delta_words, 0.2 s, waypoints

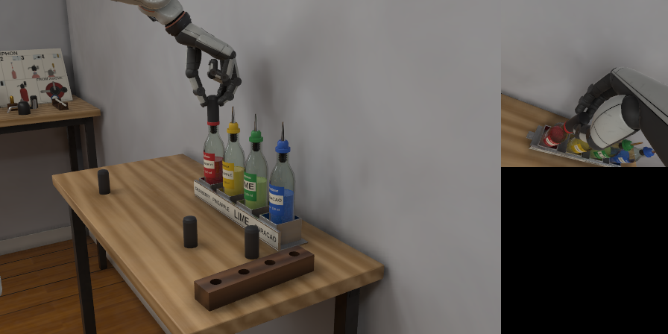R -97 236 1323, 2 100 2, 93 -2 36, 19, tips 21 46 176, 34 86 178, 8 85 177, -14 61 79, -31 60 72. Base. Camera 507, 0 30 95, 100 1 0

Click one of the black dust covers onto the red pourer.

R up 1 away 1 tipaway 0 close 15t504537486i497482494m499484493r500500500l501499501 B500500501
